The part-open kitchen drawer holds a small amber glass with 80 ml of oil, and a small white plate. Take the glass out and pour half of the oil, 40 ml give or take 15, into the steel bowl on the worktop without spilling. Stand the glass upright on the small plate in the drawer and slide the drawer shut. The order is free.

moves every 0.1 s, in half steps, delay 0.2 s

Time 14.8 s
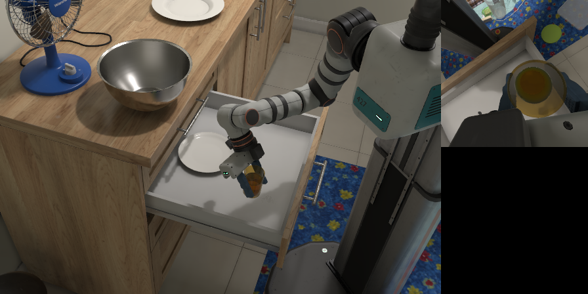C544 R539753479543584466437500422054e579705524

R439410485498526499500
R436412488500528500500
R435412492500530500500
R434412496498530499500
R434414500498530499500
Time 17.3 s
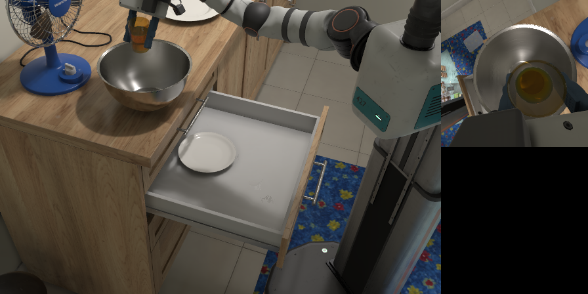C544 R457679530475583450411501546054e532659536

hold
R503500499502500501500
R502502501506500502500
R501504504511500504500
R499510508521500507500
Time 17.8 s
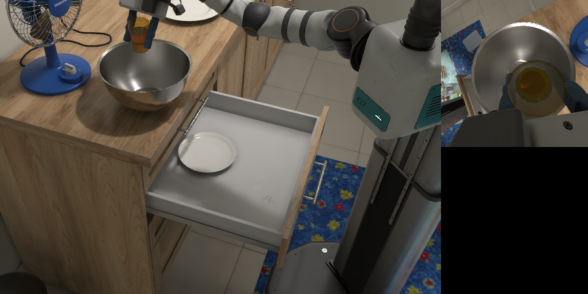C544 R457680531475583451411500546054e532659536

R498514512528500510500
R497516514532500511500
R497518516536498513500
R497518516536498513500
R497520516536500513500
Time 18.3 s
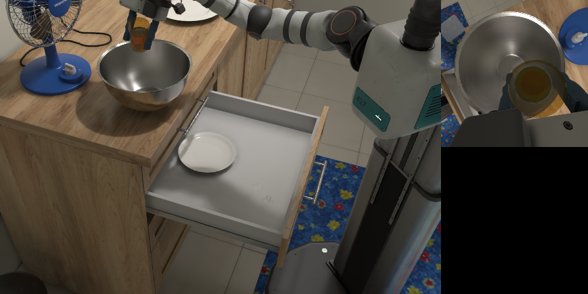C544 R456683534469590469412484545054e535663539

R497520516536500513500
R497520514534500512500
R499520510531500509500
R499520510529500508500
R497516508525500509500
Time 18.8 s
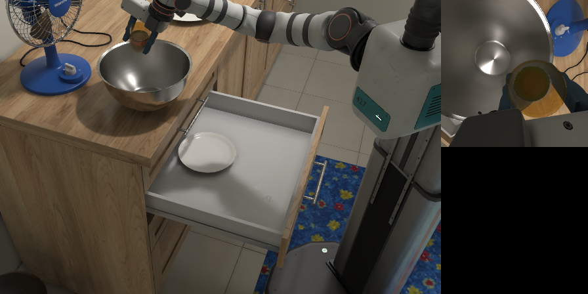C544 R455688539458591501415460534054e540668542

R500514506521500507500
R501510504517500506500
R501510503515500505500
R501508503513500505500
R501510504513500505500
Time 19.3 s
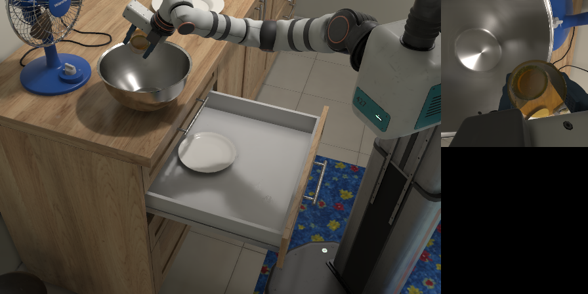C544 R454692541452585520418448524054e542674540

R499510504513500505500
R499510502515500505500
R501510503515500505500
R501508503513500505500
R501504503513500505500
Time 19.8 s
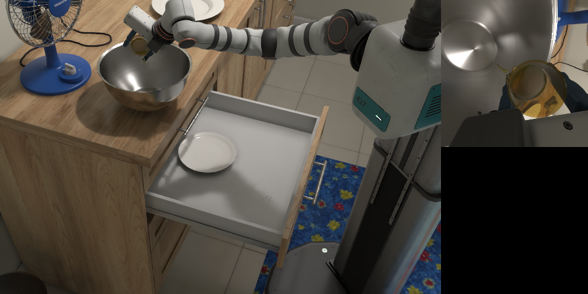C544 R453695542448580531420442517054e543679537

R502500501513500505500
R500498500513500505500
R499494502515500505500
R501494503515502505500
R502494501513500505500
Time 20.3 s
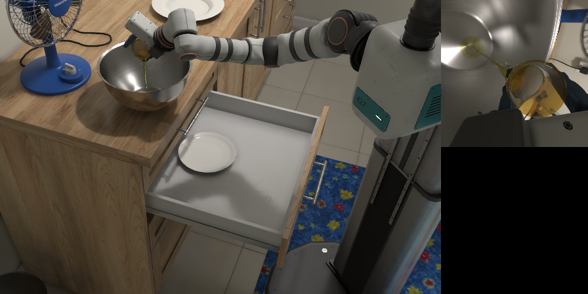C544 R453696543445573541423437509054e544683534

R500494500511500504500
R500496500509500503500
hold
R503500499
hold
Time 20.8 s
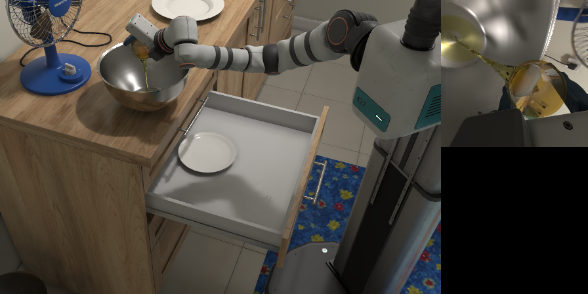C544 R453694544442565549426433501054e544687531

hold
hold
hold
R503498499
hold
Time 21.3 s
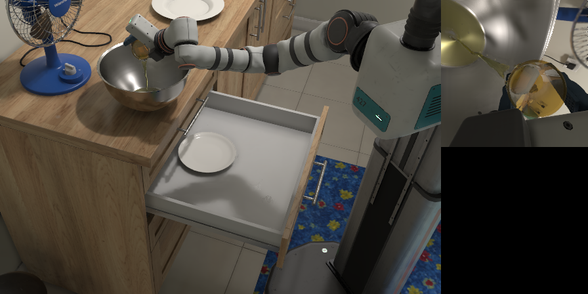C544 R453694544442565550426433501054e544687531

hold
hold
R502502494492500497500
R503506492483500494500
R505506493474500491500
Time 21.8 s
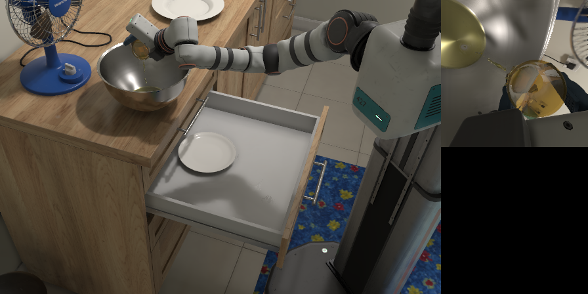C544 R453694544442565550426433501054e545686531

R506502489465500490500
R505488487462500489500
R505476485462500489500
R508472484462500489500
R508472484462500489500
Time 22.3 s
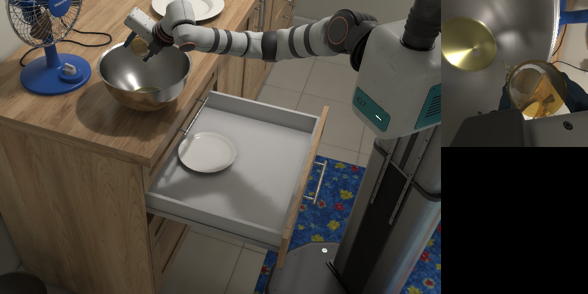C544 R454695542449581530420443518054e542678537

R506474483462500489500
R507476481463500489500
R507476479464500487500
R510476478462500487500
R513478475462502489500
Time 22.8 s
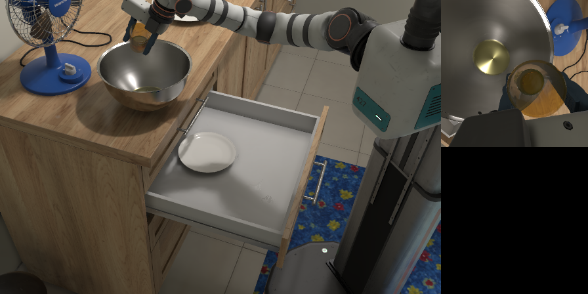C544 R455688538459591498414463536054e539667542

R517478470463504489500
R520478454463504489500
R520478437465504490500
R520482414473504493500
R520488395480504495500
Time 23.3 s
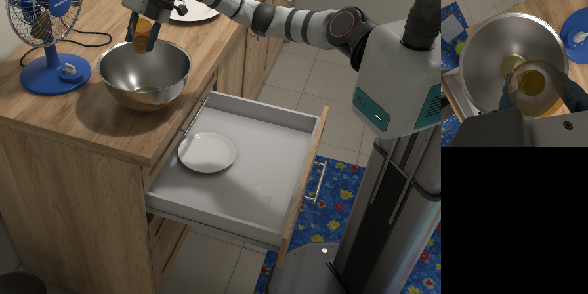C544 R459681530470589465412489547054e537662542

R519498384490504499500
R518506381496504499500
R519514384498504499500
R521520385499506502500
R526528388500508500500
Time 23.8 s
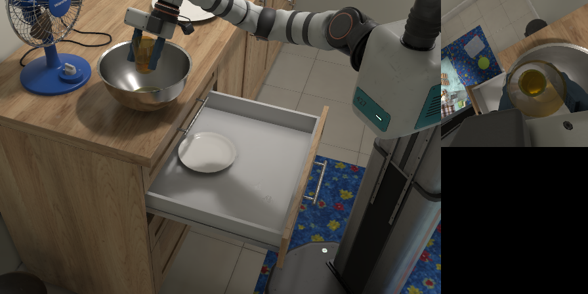C544 R463679502472583453414500552054e538667540

R531536392500508500500
R539548401500510500500
R545560414500514500500
R551574433500518500500
R554586453500522500500
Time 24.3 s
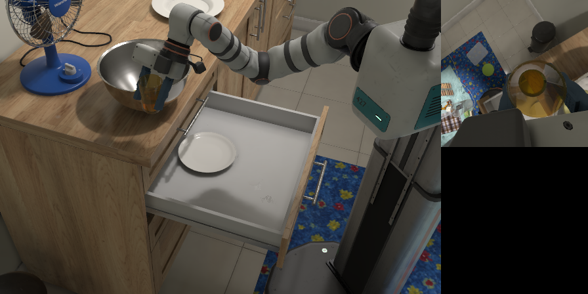C544 R471688472467583455419500559054e537688516

R557594484500526500500
R554598510503528499500
R549600534503530499500
R544596551500530500500
R536592566500532500500
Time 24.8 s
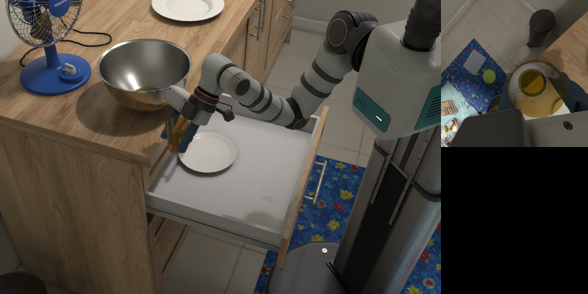C544 R485712463458583464435500576054e561707497

R531588574502532501500
R527582581502532501500
R523578586502532501500
R517576591502532501500
R512574593501532498500
